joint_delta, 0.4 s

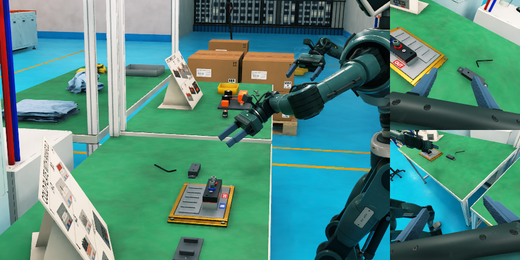R joints -16 65 30 121 -64 75 -49, 365 -287 270, 29 77 -57, 94 -35 0, 110. L joints 59 62 -85 123 12 -93 -74, 472 351 138, 63 52 -58, 64 -77 0, 70. Torso joints 428. Base. Camera -86 1964 626, 37 -89 -26, -92 -39 2

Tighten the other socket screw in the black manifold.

done
